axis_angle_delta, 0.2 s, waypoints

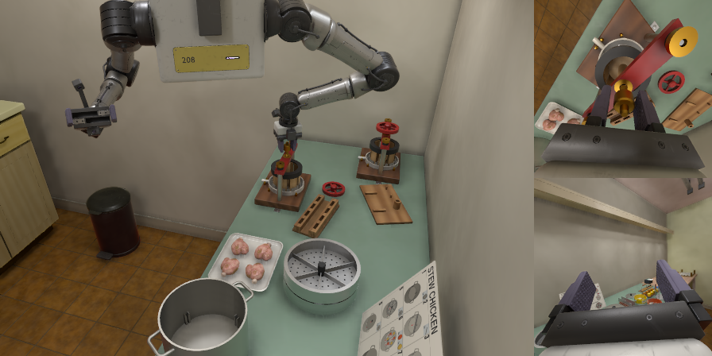R 199 -324 1330, 82 28 49, 28 -96 9, 94. L -92 261 1030, -8 -1 -100, -11 99 0, 37. Base. Camera 1226 -27 1757, -83 13 -54, 16 99 0

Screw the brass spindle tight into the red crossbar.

right position: 0.0 0.0 0.0
left position: -0.1 0.0 0.1; rotation: 0.07 -0.32 0.95 13.7
base: 0.0 0.0 0.0
